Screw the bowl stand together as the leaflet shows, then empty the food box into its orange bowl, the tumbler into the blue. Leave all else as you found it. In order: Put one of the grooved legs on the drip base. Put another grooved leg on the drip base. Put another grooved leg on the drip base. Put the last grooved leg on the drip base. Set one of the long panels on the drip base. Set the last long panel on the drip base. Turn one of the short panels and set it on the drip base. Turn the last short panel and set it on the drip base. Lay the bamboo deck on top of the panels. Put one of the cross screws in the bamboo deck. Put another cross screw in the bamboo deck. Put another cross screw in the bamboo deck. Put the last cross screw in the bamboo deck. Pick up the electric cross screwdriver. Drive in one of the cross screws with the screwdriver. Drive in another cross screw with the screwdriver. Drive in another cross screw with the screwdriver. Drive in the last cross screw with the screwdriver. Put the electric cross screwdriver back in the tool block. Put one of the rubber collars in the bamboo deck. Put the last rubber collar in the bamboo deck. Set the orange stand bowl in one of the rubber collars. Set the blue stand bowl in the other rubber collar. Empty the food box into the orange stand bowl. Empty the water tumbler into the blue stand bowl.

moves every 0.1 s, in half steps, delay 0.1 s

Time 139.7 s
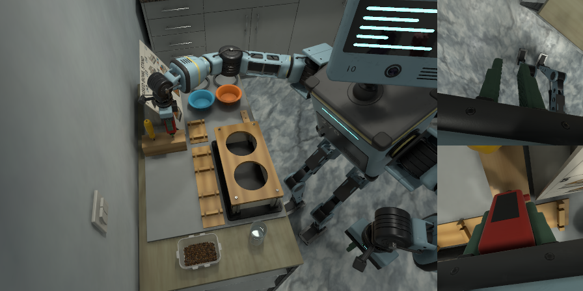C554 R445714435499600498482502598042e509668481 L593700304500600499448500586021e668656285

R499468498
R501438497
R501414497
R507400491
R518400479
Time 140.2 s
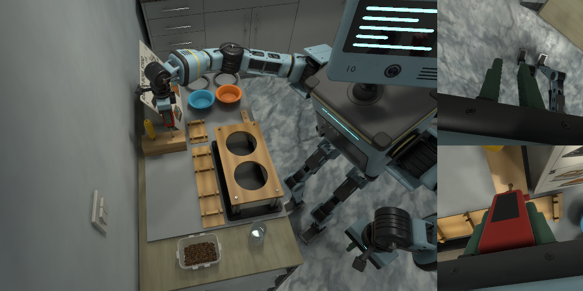C554 R446697435499600497482502598042e509661478 L593700304500600499448500586021e668656285

R535416460500498500500
R553442439
R564466424
R569478420
R571482419499500498500e505484479
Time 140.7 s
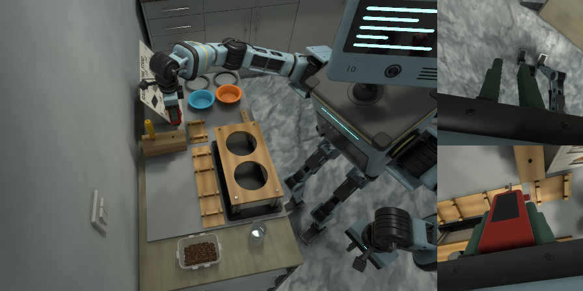C554 R460683418499600498481502598042e511654473 L593700304500600499448500586021e668656285

R569484420e507478472
R569484420e509474465
R569484418e511474458
R569484418
R567484421501500497500
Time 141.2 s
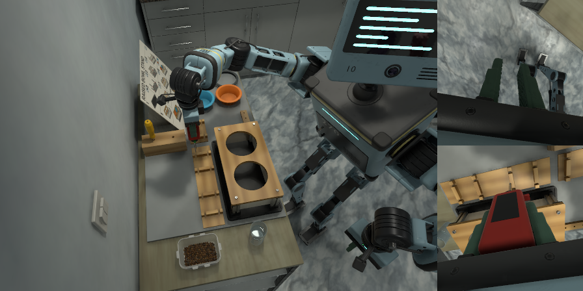C554 R477680399500600498481502598042e513649466 L593700304500600499448500586021e668656285

R569484420
R569484420
R570482418
R569484420
R569484418
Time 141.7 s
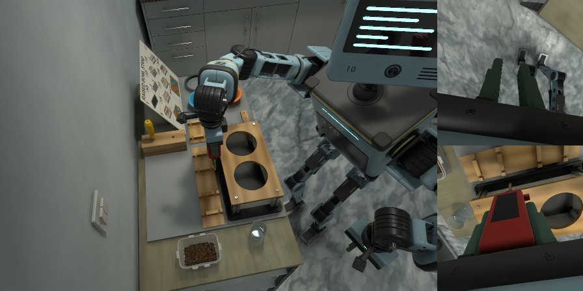C554 R496676377501600498481502598042e517646449 L593700304500600499448501586021e668656285

R567484421
R566494423
R561512432
R543528449499500498500
R520536474
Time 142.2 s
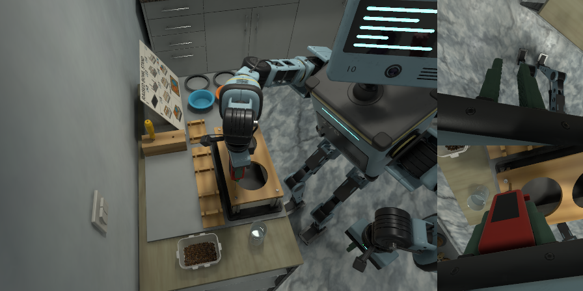C554 R513676357501600499481502598042e527644431 L593700303500600499448500586021e668656285

R506530494
R501512502
hold
R500498500
hold
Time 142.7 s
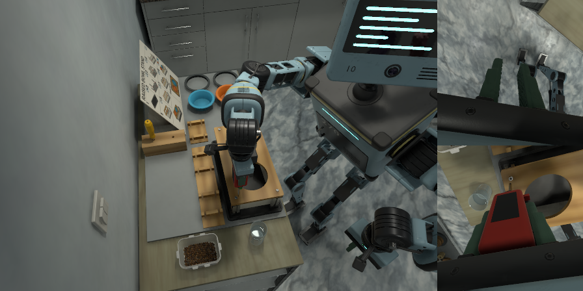C554 R514681355502600498481502598042e526647429 L593700304500600499448500586021e668656285

R498492501
R494482500
R492484501500502500500
R494500500
R494510500
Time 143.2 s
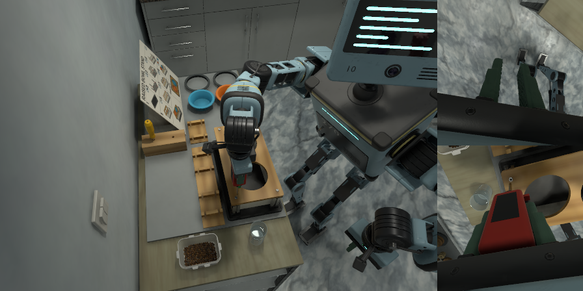C554 R513679355502600498482502598042e527647428 L593700304500600499448500586021e668656285

R496506501501500502500
hold
hold
hold
R500500500
hold
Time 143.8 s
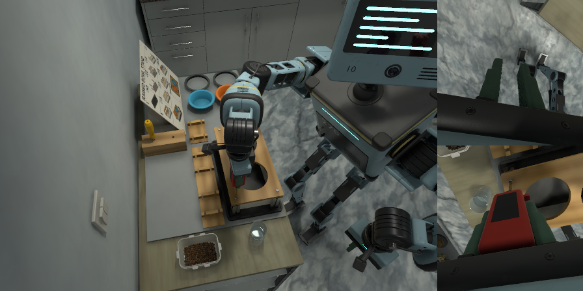C554 R513680355502600499482502598042e527647428 L593700304500600499448500586021e668656285

R500500500
R500500500
R500502500
hold
R501500502
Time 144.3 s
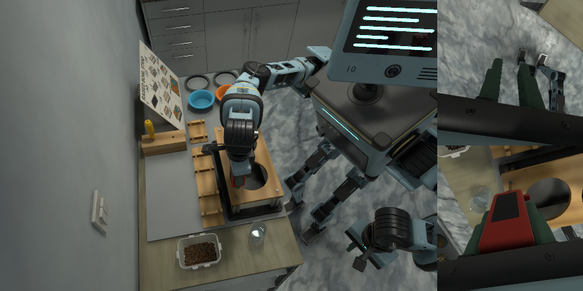C554 R512681355502600499482502598042e527648428 L593700304500600499448500586021e668656285

R501500502
R500500500
R500500500
R500502500
hold
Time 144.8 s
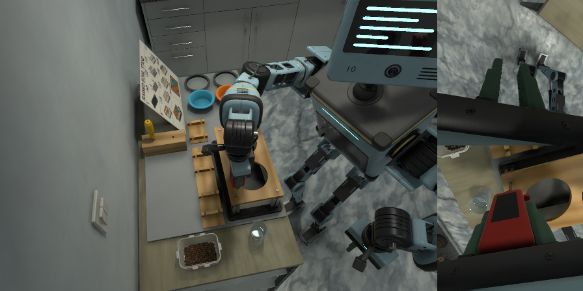C554 R512682355502600499482502598042e526648429 L593700304500600499448500586021e668656285

hold
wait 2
R500500500
R500502500
hold
hold
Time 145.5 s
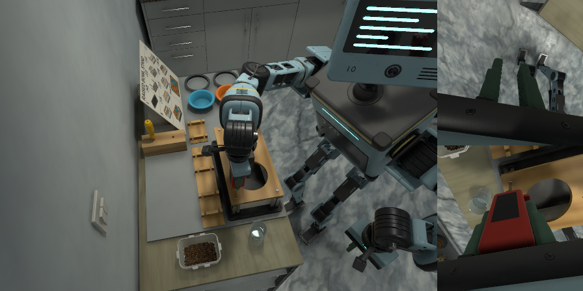C554 R512682355502600499482501598042e526648429 L593700304500600499448500586021e668656285

hold
R503502501
R503506501
R500508500
R500506500
R499510498
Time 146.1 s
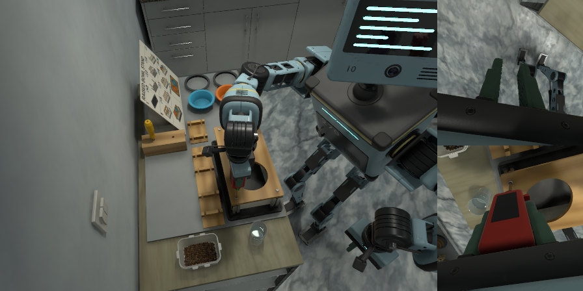C554 R513683355502600499482502598042e526649429 L593700304500600499448500586021e668656285

R499512498
hold
hold
R499514498
hold
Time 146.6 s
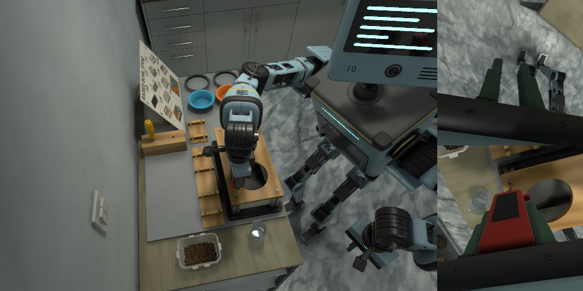C554 R513683355501600499482502598042e526649429 L593700304500600499448500586021e668656285

hold
hold
hold
hold
hold
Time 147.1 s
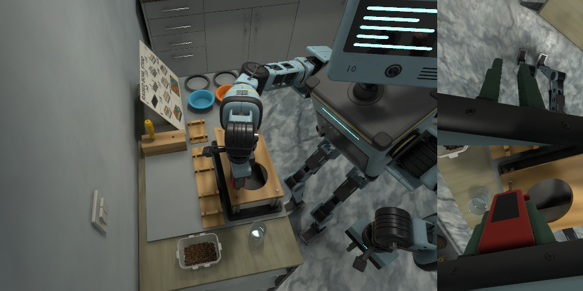C554 R513684355501600499482501598042e526649429 L593700304500600499448500586021e668656285

R499514498
hold
hold
hold
hold
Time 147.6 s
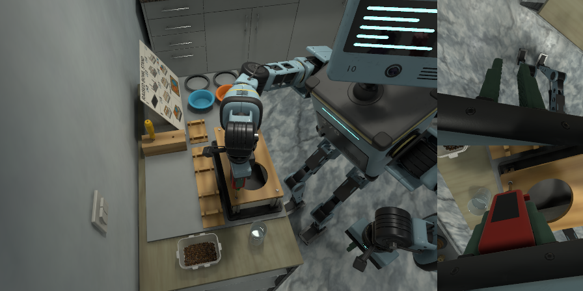C554 R513684355501600499482502598042e526649429 L593700304500600499448500586021e668656285

hold
R499514498
hold
hold
hold
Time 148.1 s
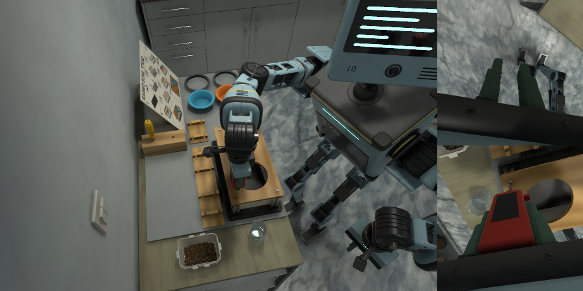C554 R513684355501600499482502598042e525649429 L593700304500600499448500586021e668656285

hold
R499514498
hold
hold
hold
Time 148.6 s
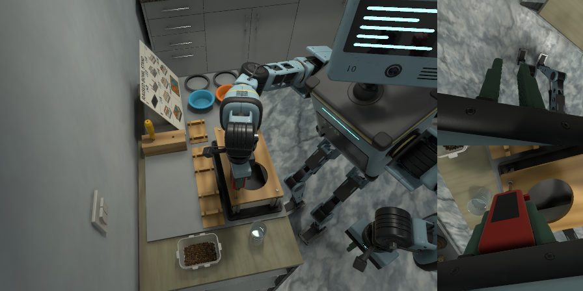C554 R513684355501600499482502598042e525649429 L593700304500600499448500586021e668656285

R499514498
hold
hold
hold
R499514498
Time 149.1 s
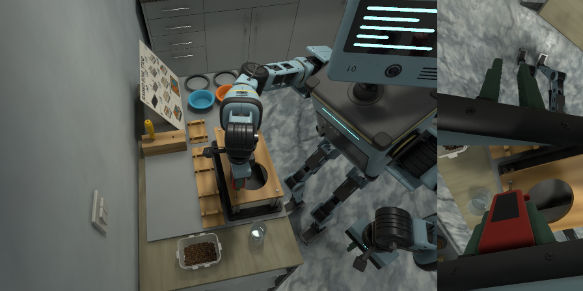C554 R513685355501600499482501598042e525649429 L593700304500600499448500586021e668656285

hold
R499514498499502498500
hold
hold
hold
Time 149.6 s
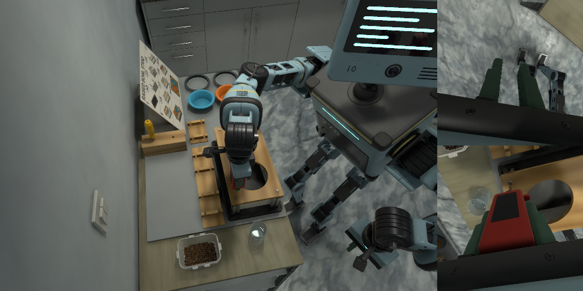C554 R513685355501600499481502598042e525649430 L593700304500600499448500586021e668656285

hold
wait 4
R499516498
hold
R499514498
hold
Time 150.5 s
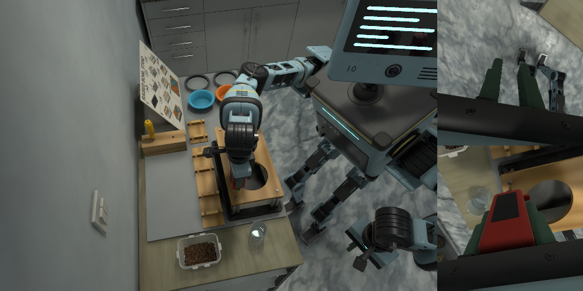C554 R513685355501600498481502598042e525649430 L593700304500600499448500586021e668656285

hold
R499510498499498498500
R499506498499492498500
R501500496499490498500
R501496496500492500500
R501490497500496500500
R502484499
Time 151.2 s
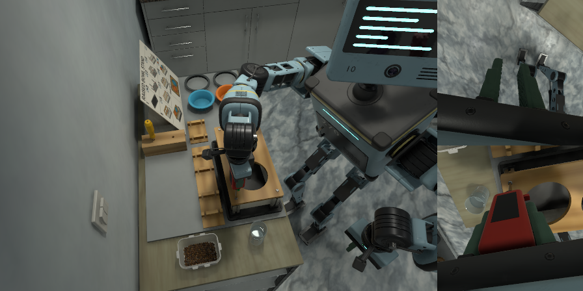C554 R512685355502600499475501597042e526649429 L593700304500600499448500586021e668656285

R502484499
hold
hold
hold
hold
R503480501
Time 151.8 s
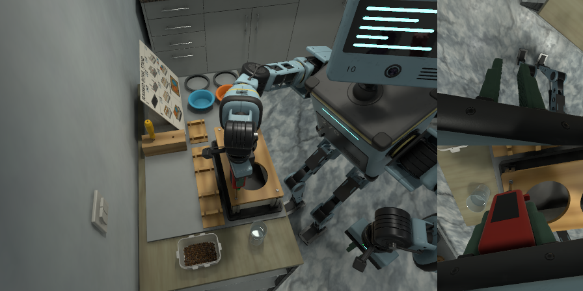C554 R513683355502600499475502597042e526649429 L593700303500600499448500586021e668656285

R509460501
R534450507498502501500
R562454512e503466520
R581468518500504500500e502460529
R592486520502506499500e500470530
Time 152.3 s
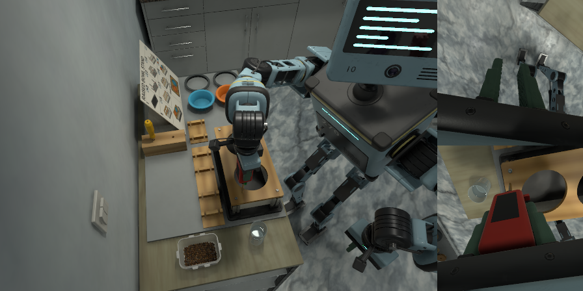C554 R520674356502600498475502597042e528643430 L593700303500600499448500586021e668656285

R599496522502508499500e499478522
R595498522500506500500e501482515
R585514519500506500500e500490511
R569534516
R541540509
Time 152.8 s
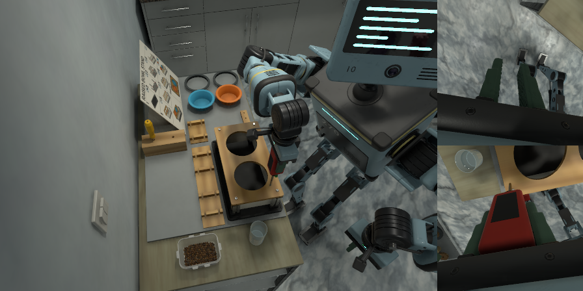C554 R546675362501600499482501598042e527638436 L593700304500600499448500586021e668656285

R516536503499502498500
R502522499
hold
hold
hold
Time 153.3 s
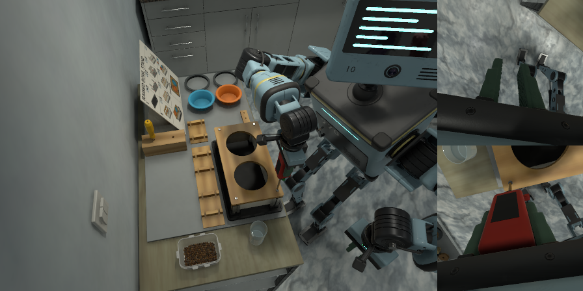C554 R550681362502600499483502598042e526640436 L593700304500600499448500586021e668656285

hold
R502500499502498499500
R504502499
hold
hold
